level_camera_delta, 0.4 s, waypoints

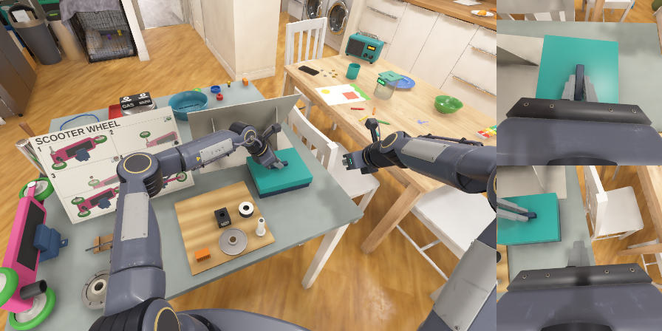R 319 564 538, -17 79 58, 96 -1 28, 0. L 113 653 615, 59 79 18, 30 0 -95, 15. Base. Head 13 47. Camera 733, 0 73 68, 100 0 0

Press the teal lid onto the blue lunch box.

R417512534503450502501 L500502500500500500485 E499500
